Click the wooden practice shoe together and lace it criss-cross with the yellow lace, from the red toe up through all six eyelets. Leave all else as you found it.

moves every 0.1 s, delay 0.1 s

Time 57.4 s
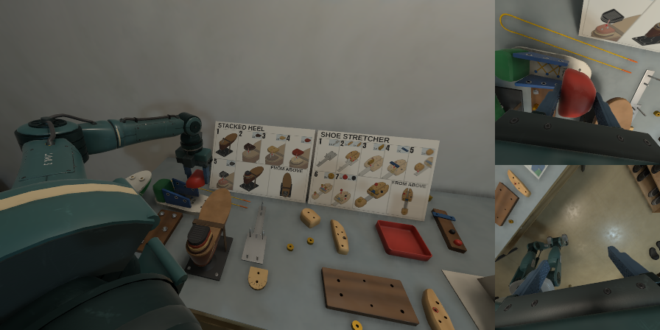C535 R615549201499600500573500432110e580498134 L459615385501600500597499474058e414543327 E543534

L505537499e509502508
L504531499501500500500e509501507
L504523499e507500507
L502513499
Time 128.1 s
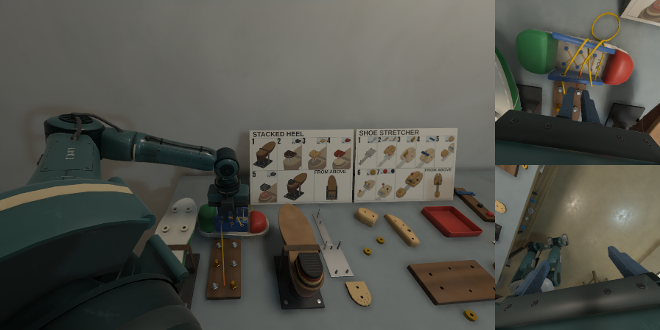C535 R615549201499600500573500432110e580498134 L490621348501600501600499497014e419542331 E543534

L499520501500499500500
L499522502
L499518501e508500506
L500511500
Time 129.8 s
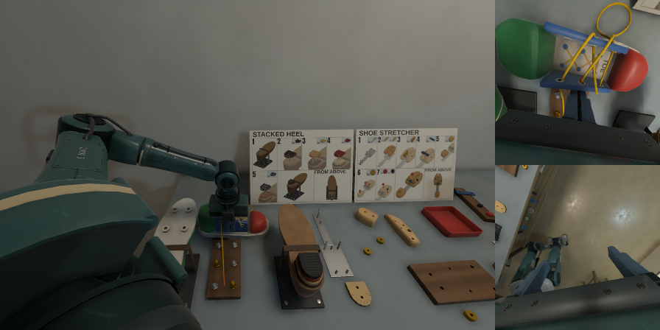C535 R615549201499600500573500432110e580498134 L490630347501600500600499498003e422543333 E543534

L510501470500496500500
L518502464500493500500
L524503461500491500500
L525505461500490500500
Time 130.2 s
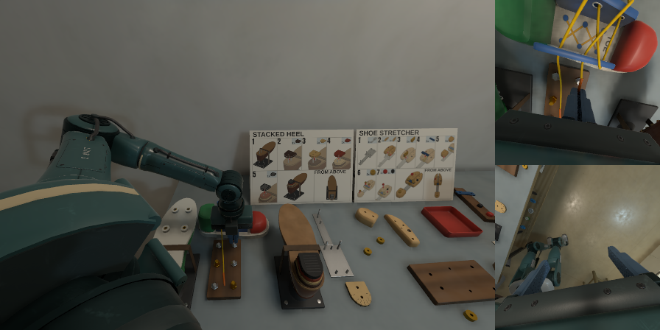C535 R615549201499600500573500432110e580498134 L494630335501600501600499504003e425544335 E543534

L523508461500491500500e535503516
L519511461500493500500
L515514460500495500500
L512516459499496499500
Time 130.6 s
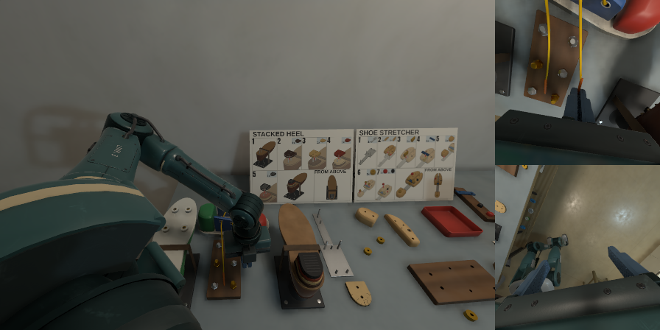C535 R615549201499600500573500432110e580498134 L503633318500600501599499517003e440546341 E543534

L510517460499497499500
L509517461500498500500
L509513464e530527499
L508509468500499500500e523527496
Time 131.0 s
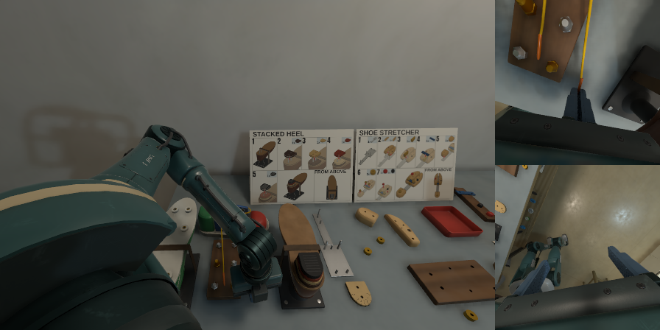C535 R615549201499600500573500432110e580498134 L509642298501600501598499521003e458558343 E543534

L506506474e519520496
L504504480500500499515e516512497
L503501489
L501500495499500500500
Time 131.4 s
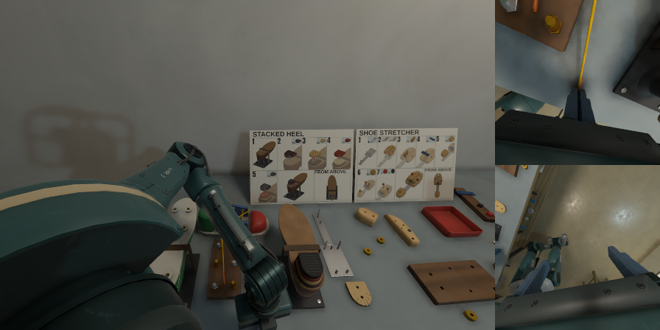C535 R615549201499600499573500432110e580498134 L511644289501600501597499523005e464564342 E543534

hold
hold
L499495503
L498489508500500500510
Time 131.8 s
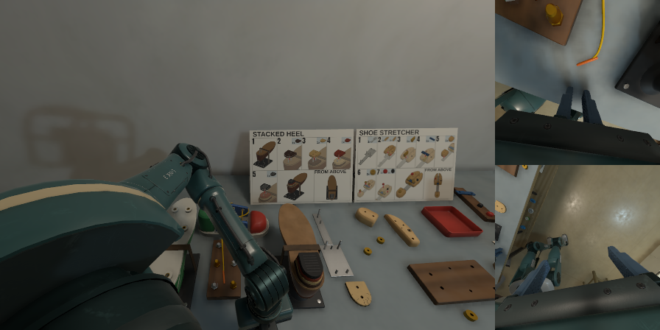C535 R615549201499600500573500432110e580498134 L511644287501600500597499523018e464563342 E543534

L495488523
L492491535
L494495525
hold
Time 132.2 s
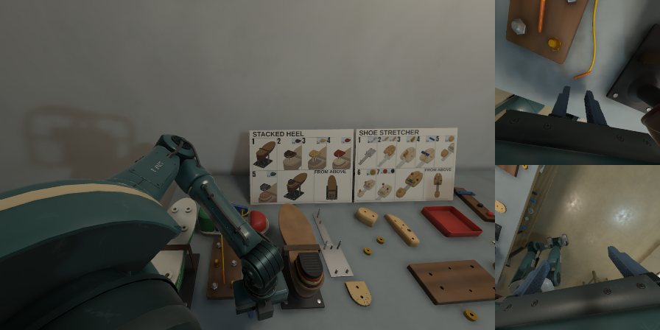C535 R615549201499600500573500432110e580498134 L509640296501600500597499522028e456558343 E543534

hold
L500500500
hold
L500500500
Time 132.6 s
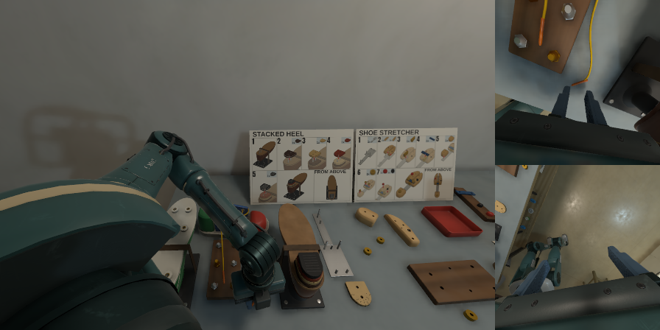C535 R615549201499600500573500432110e580498134 L508639299501600500597499522028e454557343 E543534

hold
hold
hold
L502503506500513500500
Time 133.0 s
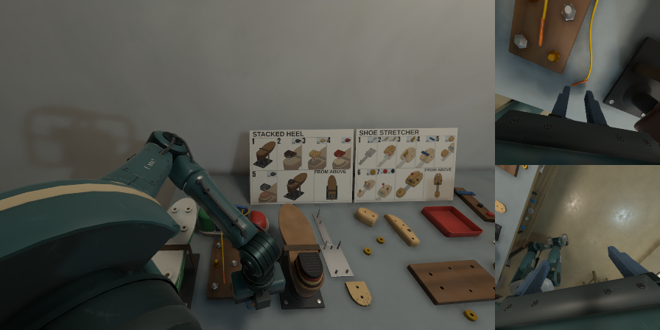C535 R615549201499600500573500432110e580498134 L509639299501600500597499522028e454557343 E543534

L504506512500526500500e503492502
L505507514500531500500e505491502
L505506513500529500500e505492502
L503509508500518500500
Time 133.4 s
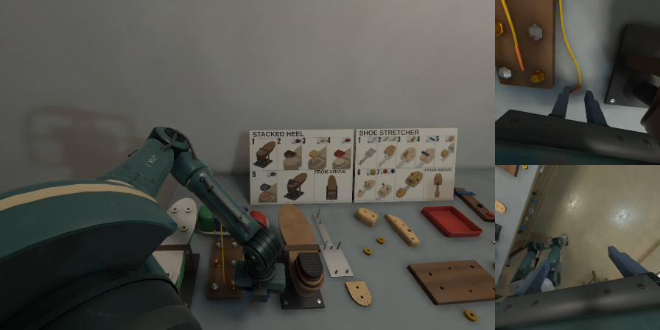C535 R615549201499600500573500432110e580498134 L510642303501600500599499486028e455554343 E543534

L500510503500506500500
L499507500500501500500
L500503500500500500472
L500500500
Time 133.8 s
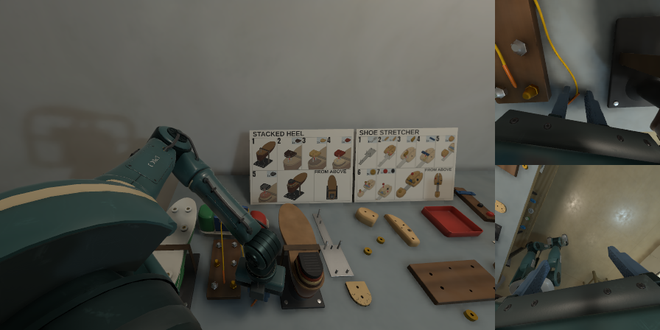C535 R615549201499600500573500432110e580498134 L511645305501600500597499475028e456554344 E543534

hold
hold
hold
hold
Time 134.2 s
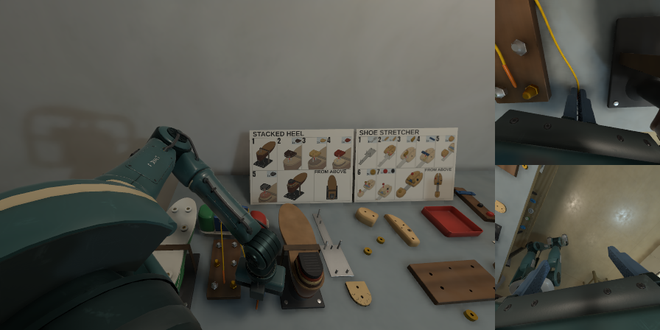C535 R615549201499600500573500432110e580498134 L511644305501600500597499476004e456554344 E543534

L500499500500501500500
L500492501500503500500
L499483503500506500500
L498469505500511500500
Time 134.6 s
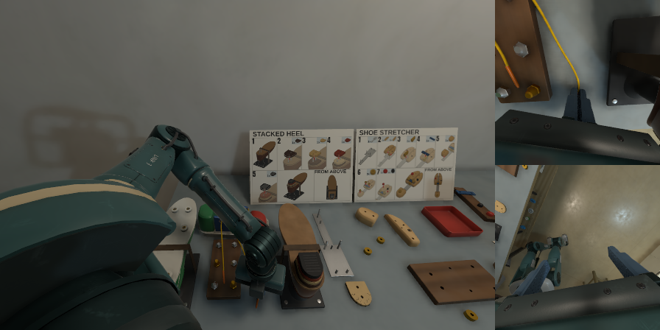C535 R615549201499600500573500432110e580498134 L511642305501600500596499472003e456553344 E543534

L497458508500517500500
L495457512500525500500e480471498
Re500500499 L492463516500533501500e476473496
L490472519500537501500e475482493
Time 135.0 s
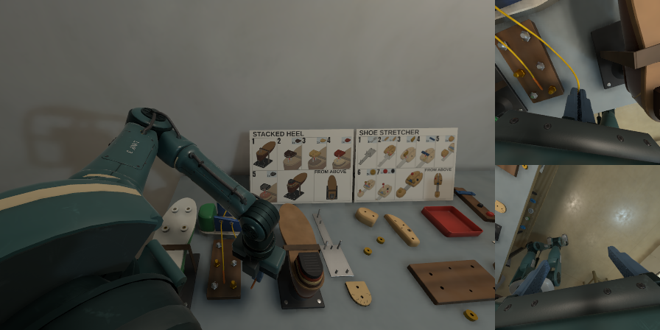C535 R615549201499600500573500432110e580498134 L509625309501600501583499444003e448543343 E543534

L489480519500538500500e473487492
L488484520500539500500
L488484520500540500500
L489484520500540500500
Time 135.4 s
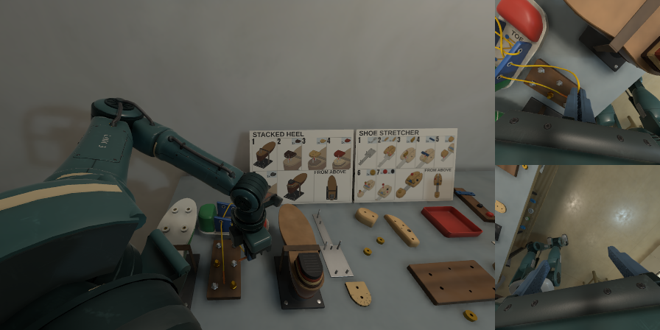C535 R615550201499600500573500432110e581498134 L504616318501600500539500408003e436537340 E543534

L489484520501539500500
L488487520501539500500
L488491521500540500500
L487496521500540500500
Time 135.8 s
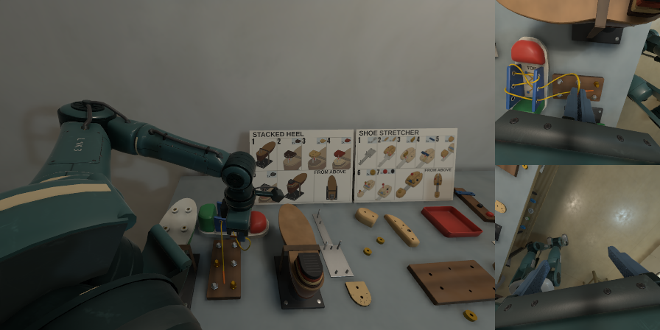C535 R615550201499600500573500432110e581498134 L498610327502600500481500402003e426537335 E543534

L486500521501539500500
L485502522501539500500
L485504522501540500500
L486505522501540500500
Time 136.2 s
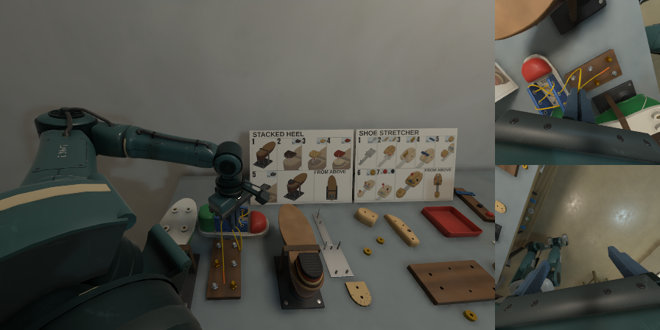C535 R615549201499600500573500432110e581498134 L492610336501600500429501429003e418540331 E543534

L486505522501539500500
L485506523500539500500
L485507523500537500500
L487512525501527500500
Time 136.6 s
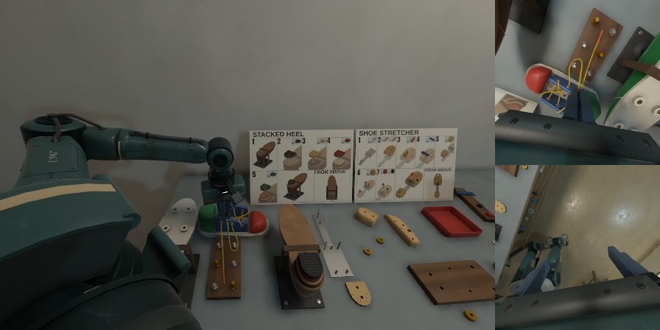C535 R615549201499600500573500432110e581498134 L486612346501600500402501481003e414541327 E543534

L490516527501516500500
L492516523
L495512517
L497507509
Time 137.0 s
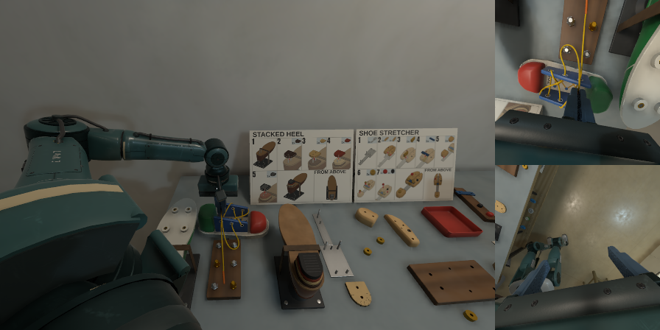C535 R615549201499600500573500432110e580498134 L482619357501600500400501501003e415542327 E543534

hold
hold
hold
L500500500500501500500
L500501501
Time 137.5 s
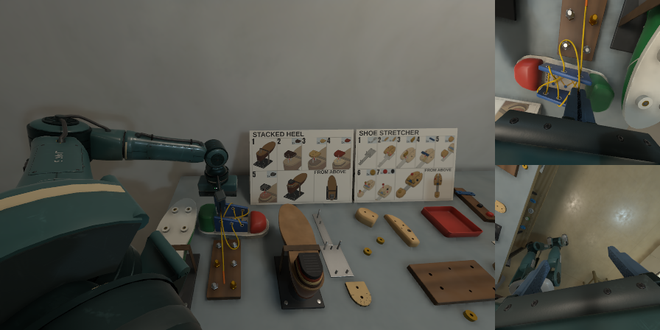C535 R615549201499600500573500432110e581498134 L481620358501600500400501502003e415542328 E543534

L501506503500501501500
L501512504
L500515503
L500513502
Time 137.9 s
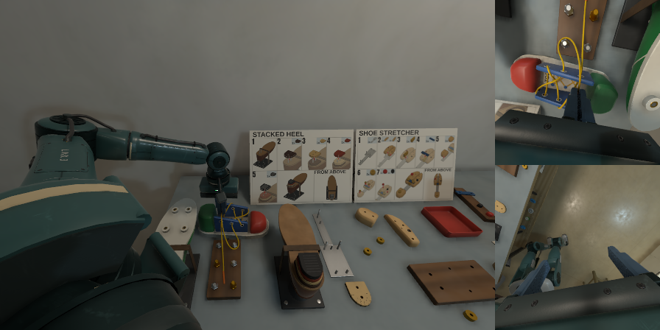C535 R615550201499600500573500432110e580498134 L482623359500600500400500503003e417542329 E543534

L500507502
L500503504
L500501508
L500500511
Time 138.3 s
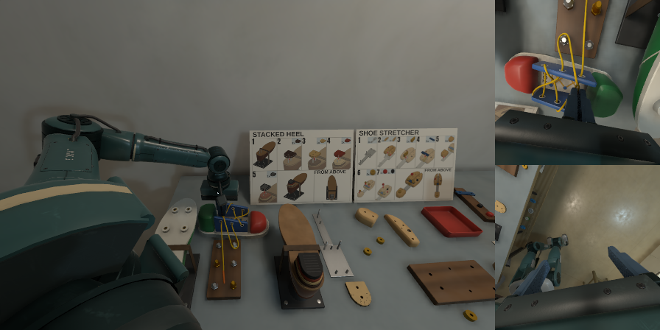C535 R615549201499600500573500432110e581498134 L482626361500600500400500502003e419542331 E543534

L500499511
L501500509
L500501507
L500501504
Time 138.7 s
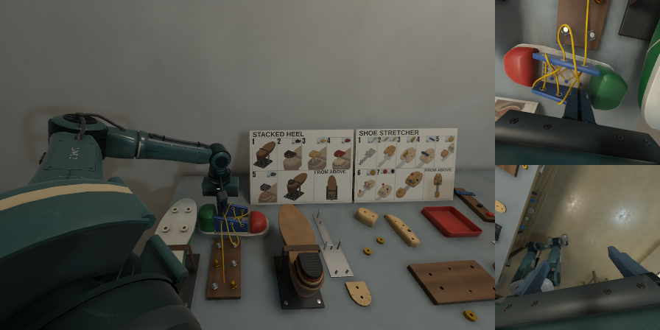C535 R615549201499600500573500432110e581498134 L482626365500600500400500503003e420542332 E543534

L500500502
hold
hold
L500500500500500500511
hold
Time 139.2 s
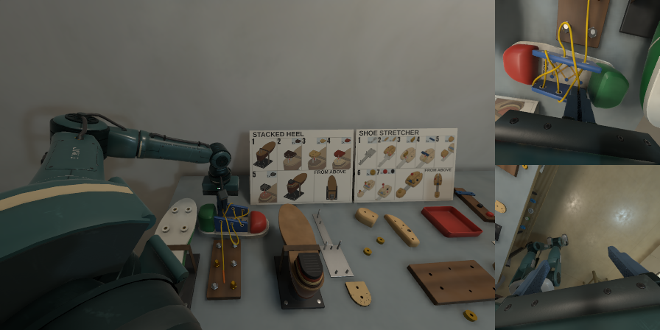C535 R615549201499600500573500432110e581498134 L482626366500600500400500503003e421542332 E543534

hold
hold
L500499500
L500494499
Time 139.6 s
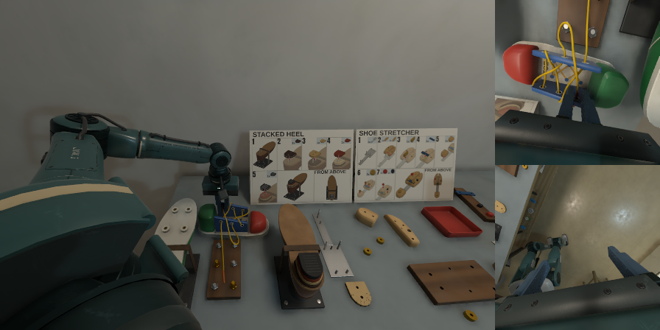C535 R615549201499600500573500432110e581498134 L482626366500600500400500502014e421542332 E543534

L500488498
L500483498
L500481501
L501485506
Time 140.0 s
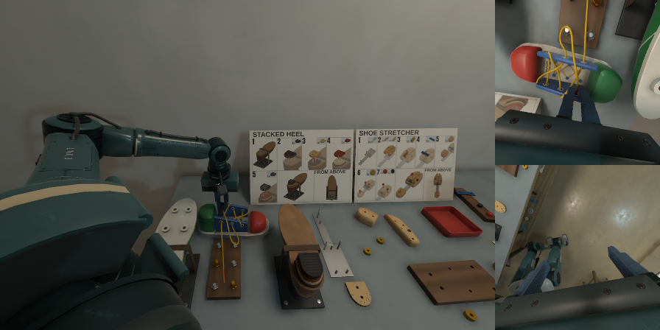C535 R615549201499600500573500432110e581498134 L482619366500600501400500503014e418542331 E543534

L501492511
L501497516
L500500518
L500503514
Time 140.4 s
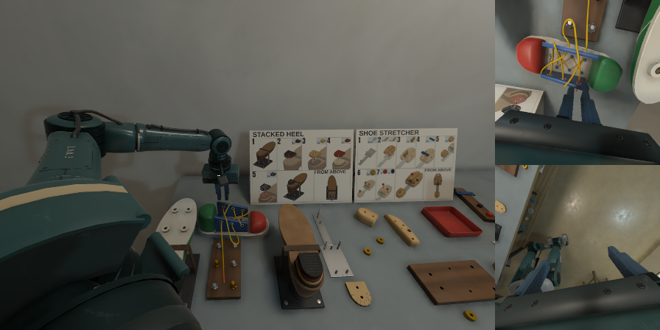C535 R615550201499600500573500432110e581498134 L482617371500600500400500503014e420541332 E543534

L500505509
hold
hold
hold
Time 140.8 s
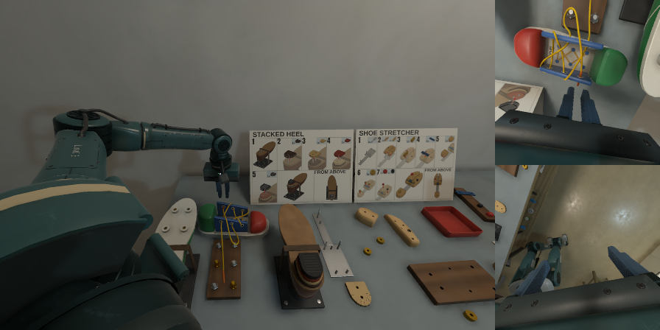C535 R615549201499600500573500432110e580498134 L482619374500600500400500503014e422541333 E543534

L499510499
L499520499
L499522499
L500518499
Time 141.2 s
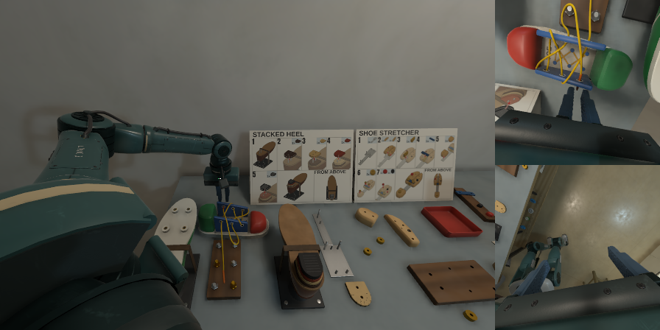C535 R615549201499600500573500432110e581498134 L482624374500600500400500502014e423542334 E543534

L500510499
L500503500501500500486
hold
hold
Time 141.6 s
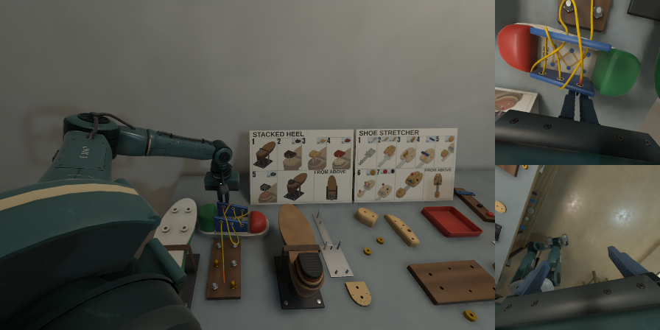C535 R615549201499600500573500432110e581498134 L482628373500600501400500503005e424543334 E543534

hold
hold
L500500504
L500499508
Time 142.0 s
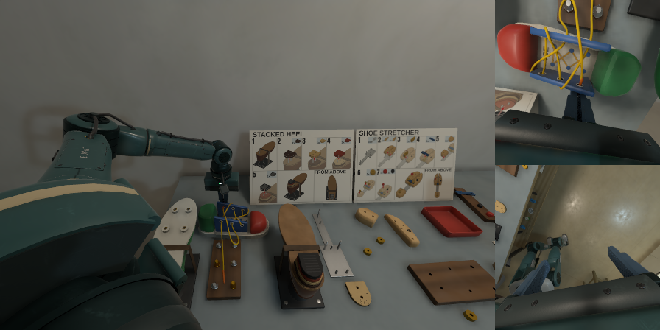C535 R615549201499600500573500432110e581498134 L482628374500600501400500503003e424543334 E543534

L500500513
L499501517500499500500
L493504523500492500500e510499506
L484509528500485500500e510501505
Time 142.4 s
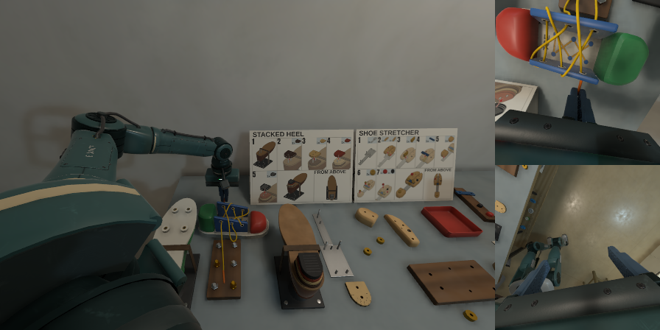C535 R615550201499600500573500432110e580498134 L481628380500600501400500500003e427543336 E543534

L478512528500480500500e508503504
L474514525501478500500
L475514524501478500500
L476515523501479501500
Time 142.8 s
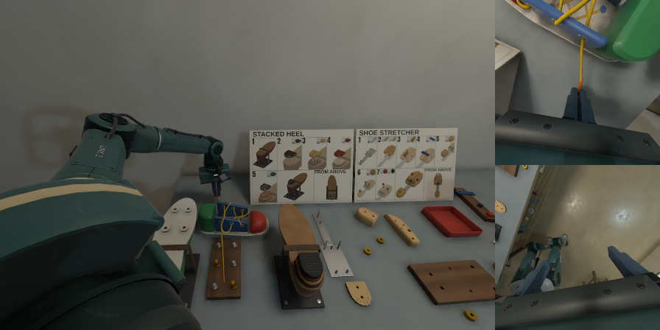C535 R615549201499600500573500432110e580498134 L472633392501600500405501470003e430544338 E543534

L481518520501484501500
L486519517501490500500
L491517513500494500500
L494513509500496500500
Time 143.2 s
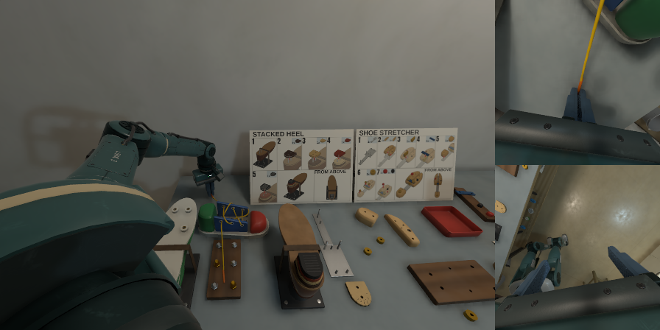C535 R615549201499600500573500432110e580498134 L464641400500600501413500450003e436549339 E543534

L497507505
hold
hold
hold
L502500496
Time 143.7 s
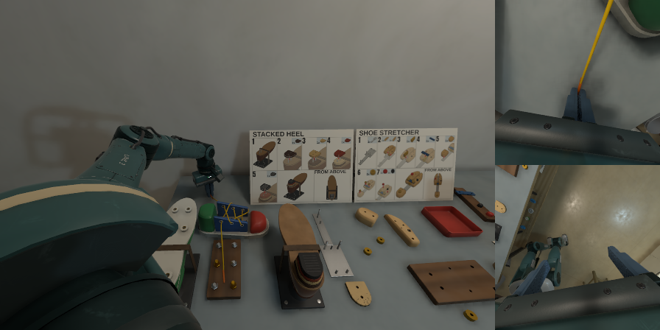C535 R615549201499600500573500432110e580498134 L463644402500600501414500448003e439552340 E543534

L504500493500500500517
L503500494
hold
hold
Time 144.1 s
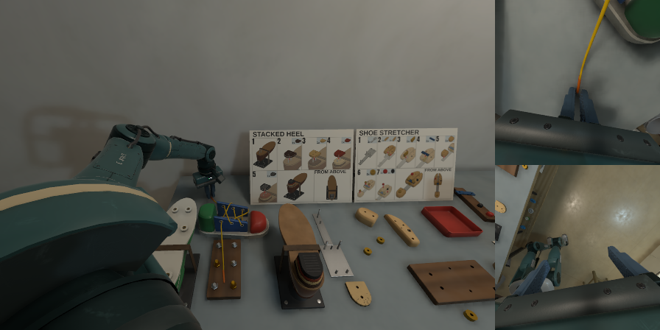C535 R615549201499600500573500432110e580498134 L464644400500600501414500448019e437551340 E543534

L501499500
L501491500
L500481500500500500506
L499467499e487482497
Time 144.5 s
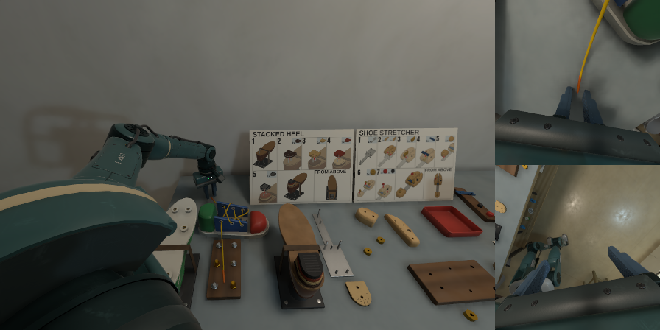C535 R615549201499600500573500432110e580498134 L465642400500600501414500449020e437550340 E543534

L499456498500499500512
L496451493500496500500
L493452487499494500516
L490454484499492500500
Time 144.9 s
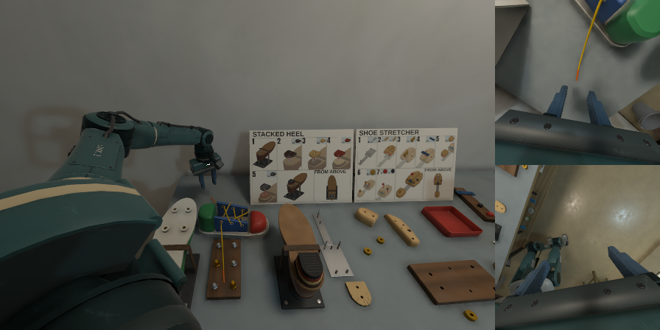C535 R615549201499600500573500432110e580498134 L464625398500600501416501446038e428542337 E543534

L490454482499491500518
L489455481500491500500
L489457482500491500510
L492467486499493500500
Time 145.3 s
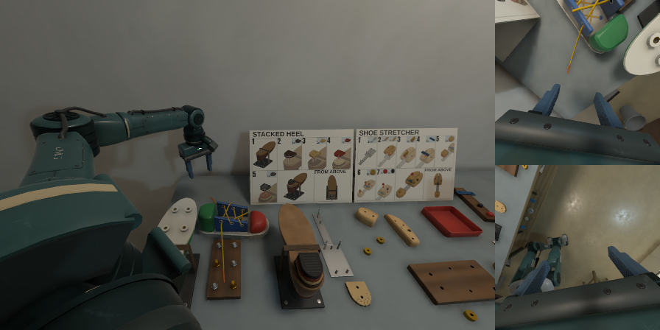C535 R615549201499600500573500432110e580498134 L459604391500600501423501436065e416540329 E543534

L495478491499495500500
L497489496
hold
hold
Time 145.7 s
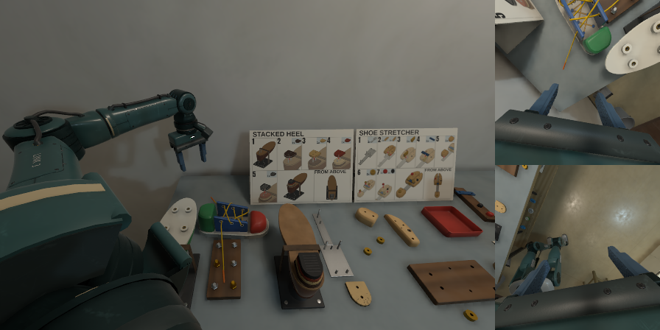C535 R615549201499600500573500432110e580498134 L456593386500600501428501430070e411541325 E543534

hold
hold
hold
hold
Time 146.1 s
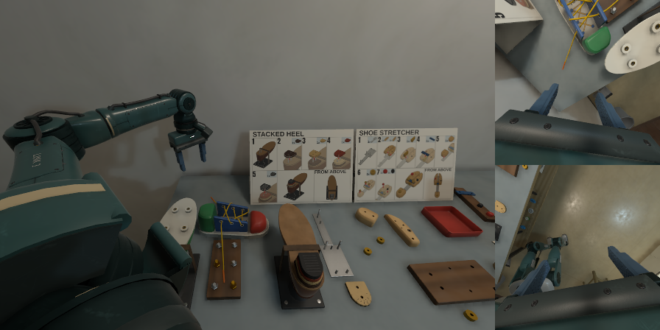C535 R615549201499600500573500432110e580498134 L456593386500600501428501431070e411541325 E543534

hold
hold
hold
hold
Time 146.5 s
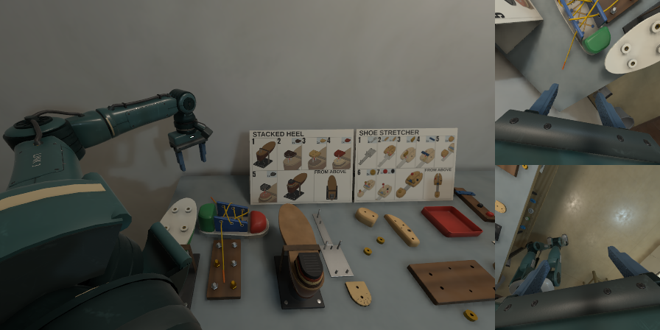C535 R615549201499600500573500432110e580498134 L456594386500600501428501431070e411541325 E543534

done
